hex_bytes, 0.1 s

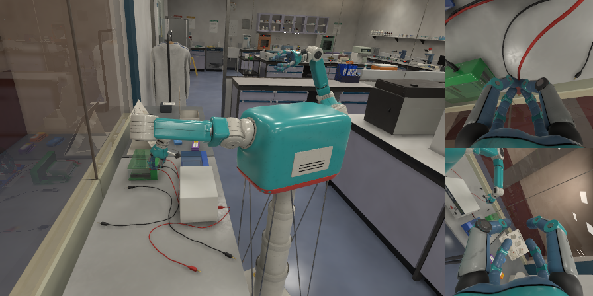R 278 162 1426, -93 21 -31, -36 -32 88, 39, tips 0 -27 123, 26 0 123, 0 26 123, -26 0 123. L -296 650 1182, -30 95 5, 56 21 -80, 7, tips 0 7 121, 9 0 121, 0 -14 123, -13 0 123. Base. Camera 813, 2 41 91, 100 -5 0

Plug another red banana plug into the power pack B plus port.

800800800800800800AEC8008008008008008008008008008008008009037817F48087EE7D9FFF800800800800800800800800800800800800800800800
